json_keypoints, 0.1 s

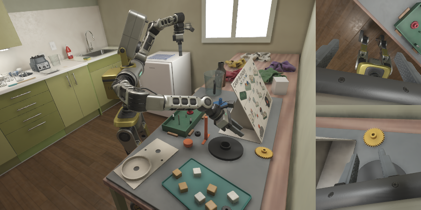R 624 -417 1061, 75 -11 -65, -15 -99 0, 38. L 376 145 1311, 0 0 -100, 0 -100 0, 110. Base. Camera 383 -1108 1589, -15 87 -47, 99 10 -12
{"right": {"points": [534.3, -403.7, 1139.6, 628.8, -388.3, 1061.5, 620.1, -446.1, 1061.4]}, "left": {"points": [375.8, 145.3, 1431.5, 376.0, 80.3, 1311.5, 375.9, 210.3, 1311.4]}, "base": [0.0, 0.0, 0.000]}

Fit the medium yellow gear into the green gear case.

{"right": {"points": [574.8, -427.8, 1104.8, 669.1, -408.7, 1027.3, 662.9, -466.8, 1027.5]}, "left": {"points": [376.2, 145.3, 1431.3, 376.2, 80.3, 1311.3, 376.2, 210.3, 1311.2]}}
